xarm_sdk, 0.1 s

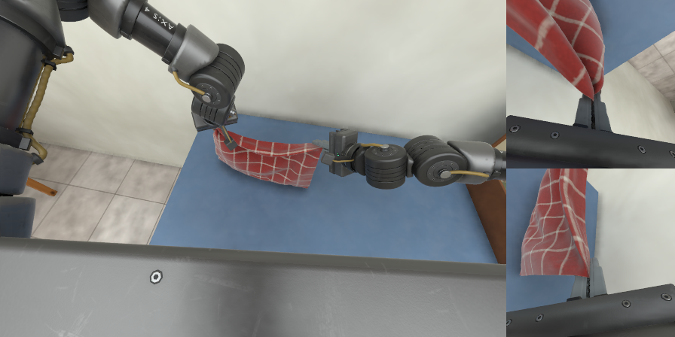R 487 -167 269, 68 44 -58, 57 18 80, 2. L 544 140 273, 48 18 -86, -34 94 0, 2. Base. Head 3 60. Camera 117 3 755, 50 3 -87, 5 -100 0
right.set_servo_cartesian([487.3, -166.6, 268.8, 126.1, -7.5, 117.3])
right.set_gripper_position(14)
left.set_servo_cartesian([544.1, 139.8, 272.7, 179.8, 31.1, -160.0])
left.set_gripper_position(15)
base.move(0.0, 0.0, 0.0)
head.move(2.9, 60.1)

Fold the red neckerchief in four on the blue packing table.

right.set_servo_cartesian([471.2, -163.7, 255.4, 126.1, -7.5, 117.3])
right.set_gripper_position(25)
left.set_servo_cartesian([528.5, 143.0, 259.9, 179.8, 29.4, -160.0])
left.set_gripper_position(0)
base.move(0.1, 0.0, 0.0)
